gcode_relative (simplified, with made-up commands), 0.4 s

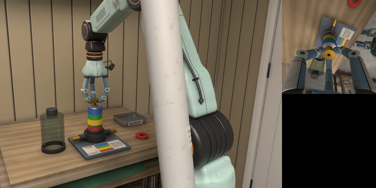R 441 -166 1007, 1 0 -100, -82 57 -1, 27, tips 0 -22 145, 18 11 146, -19 11 146. Base. Camera -232 549 1275, 53 -81 -24, -83 -55 4

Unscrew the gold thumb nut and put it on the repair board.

G91 G1 X28.1 Y-2.3 Z42.9 A-0.5 B0.2 C-0.3 S12.7
